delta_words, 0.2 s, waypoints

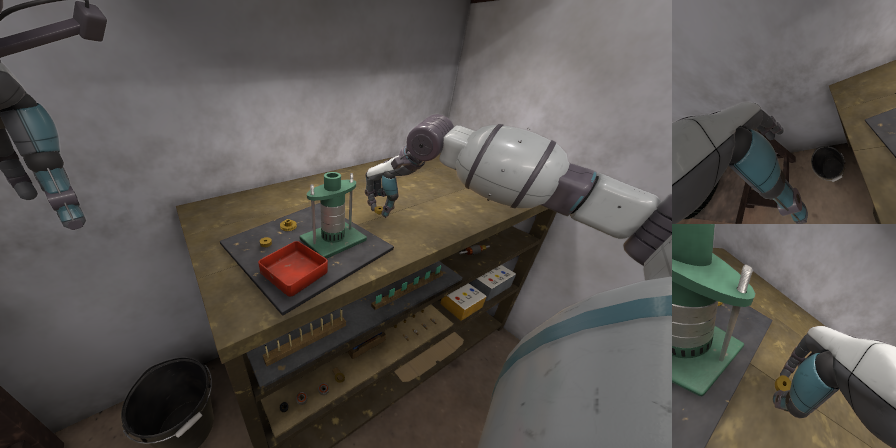R 126 400 728, 0 100 -1, -59 1 81, 12, tips 22 35 153, 24 79 155, 9 56 79. L -361 167 331, 0 100 0, 79 0 -61, 119, tips 22 14 152, 30 -130 154, 6 -130 154. Camera 450, 0 53 85, 100 0 0

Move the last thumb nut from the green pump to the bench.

R down 20 tipaway 0 close 12t501513497i502487496m500500500 L right 0
